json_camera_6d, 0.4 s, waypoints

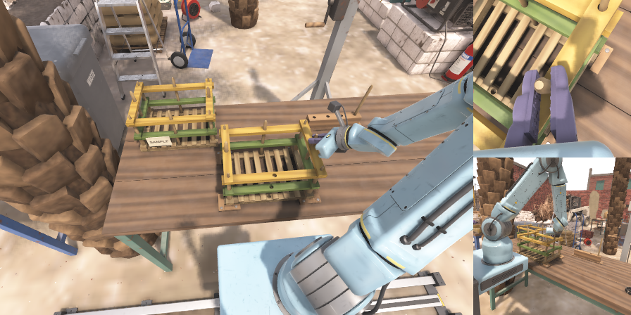R 249 -62 718, -55 -6 83, 70 -58 42, 10. Base. Head -6 54. Camera 756, 0 -58 -81
{"arm": {"position": [0.249, -0.062, 0.718], "rotation": [-0.460, -0.811, -0.361, 0.696, -0.582, 0.420], "gripper": 0.010}, "base": [0.000, 0.000, 0.000], "head": [-0.100, 0.950]}

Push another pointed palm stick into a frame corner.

{"arm": {"position": [0.249, -0.058, 0.723], "rotation": [-0.459, -0.812, -0.360, 0.697, -0.580, 0.421], "gripper": 0.000}, "base": [0.000, 0.000, 0.000], "head": [-0.100, 0.950]}
